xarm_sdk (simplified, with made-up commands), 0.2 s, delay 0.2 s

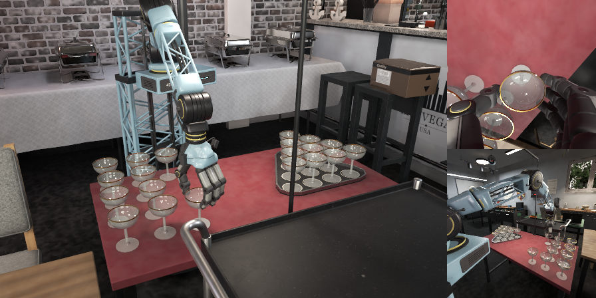R 822 -396 116, 0 0 -100, 98 19 0, 83, tips 0 -51 176, 30 45 178, 0 55 179, -30 44 178. Base. Camera 1633 -997 689, -70 61 -39, 66 75 -1
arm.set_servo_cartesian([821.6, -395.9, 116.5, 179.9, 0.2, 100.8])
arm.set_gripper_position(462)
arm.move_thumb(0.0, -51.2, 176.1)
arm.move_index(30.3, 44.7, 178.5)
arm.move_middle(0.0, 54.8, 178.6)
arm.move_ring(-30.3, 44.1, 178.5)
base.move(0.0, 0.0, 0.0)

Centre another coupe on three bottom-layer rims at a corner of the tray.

arm.set_servo_cartesian([824.8, -376.1, 183.8, 179.8, 0.2, 101.3])
arm.set_gripper_position(380)
arm.move_thumb(0.0, -43.3, 175.2)
arm.move_index(30.3, 39.6, 177.8)
arm.move_middle(0.0, 49.2, 178.5)
arm.move_ring(-30.3, 40.5, 178.2)
